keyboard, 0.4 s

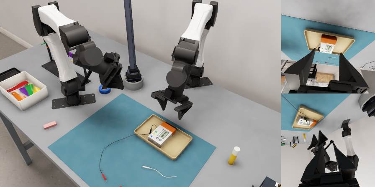R -72 541 677, 80 57 20, -20 -5 98, 30. L 128 647 637, -26 92 -30, 75 -1 -66, 75. Camera 742, 0 65 76, 100 -1 0

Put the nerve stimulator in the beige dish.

esc
